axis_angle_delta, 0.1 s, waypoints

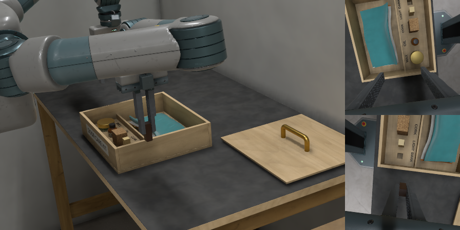R 393 -182 135, 0 0 -100, 100 -1 0, 17. L 431 143 186, 0 -1 -100, -100 -2 0, 96. Base. Camera -83 -1499 741, 36 85 -38, 90 -42 -9

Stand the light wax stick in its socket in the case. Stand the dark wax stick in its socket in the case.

right position: -0.6 4.0 -0.2; rotation: 0.14 0.03 -0.99 2.6; gripper: 1.5
left position: 1.2 5.0 0.9; rotation: 0.94 0.26 0.20 0.6; gripper: 10.4
base: 0.1 0.0 0.0
